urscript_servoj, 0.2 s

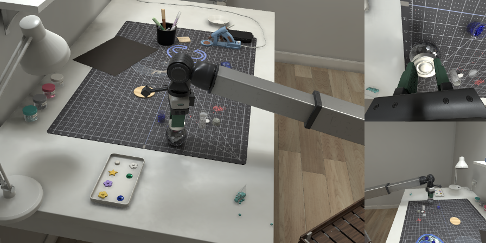R joints -46 102 259 277 0 -102 164, 666 766 92, 0 0 -100, 89 -46 0, 34. Camera -242 1447 896, 64 -50 -58, -57 -82 6
servoj([-0.8108, 1.7729, 0.259, 0.277, 0.0020, -1.7725, 2.8610])
rq_move(163)

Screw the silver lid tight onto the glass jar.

servoj([-0.8111, 1.7764, 0.259, 0.278, 0.0013, -1.7748, 2.8742])
rq_move(71)
